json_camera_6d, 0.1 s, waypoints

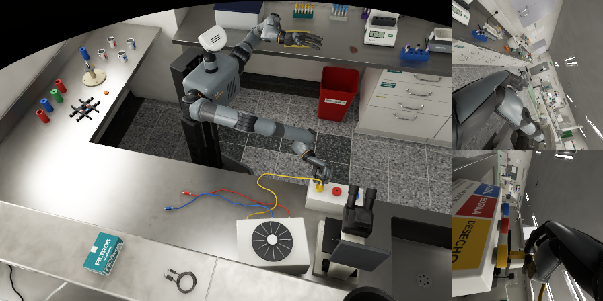R 445 157 1489, -9 96 -27, 82 -8 -57, 0, tips 15 34 108, 24 50 109, 6 44 64, -13 42 57. L 398 -512 1522, 44 60 -67, -89 24 -38, 96, tips 17 13 122, 29 -106 123, 6 -107 125, -18 -107 121. Base. Camera 1520, -7 -57 -82
{"right": {"position": [0.445, 0.157, 1.489], "rotation": [0.566, 0.277, 0.776, 0.819, -0.082, -0.568], "gripper": 0.000, "thumb": [0.015, 0.034, 0.108], "index": [0.024, 0.050, 0.109], "middle": [0.006, 0.044, 0.064], "ring": [-0.013, 0.042, 0.057]}, "left": {"position": [0.398, -0.512, 1.522], "rotation": [0.069, -0.766, -0.639, -0.894, 0.237, -0.381], "gripper": 0.096, "thumb": [0.017, 0.013, 0.122], "index": [0.029, -0.106, 0.123], "middle": [0.006, -0.107, 0.125], "ring": [-0.018, -0.107, 0.121]}, "base": [0.000, 0.000, 0.000]}

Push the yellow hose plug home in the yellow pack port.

{"right": {"position": [0.447, 0.163, 1.499], "rotation": [0.535, 0.295, 0.792, 0.839, -0.076, -0.538], "gripper": 0.000, "thumb": [0.020, 0.050, 0.099], "index": [0.023, 0.033, 0.096], "middle": [0.006, 0.045, 0.063], "ring": [-0.013, 0.043, 0.056]}, "left": {"position": [0.400, -0.510, 1.521], "rotation": [0.071, -0.766, -0.639, -0.893, 0.236, -0.382], "gripper": 0.096, "thumb": [0.017, 0.013, 0.122], "index": [0.029, -0.106, 0.124], "middle": [0.006, -0.107, 0.125], "ring": [-0.018, -0.107, 0.121]}, "base": [0.000, 0.000, 0.001]}
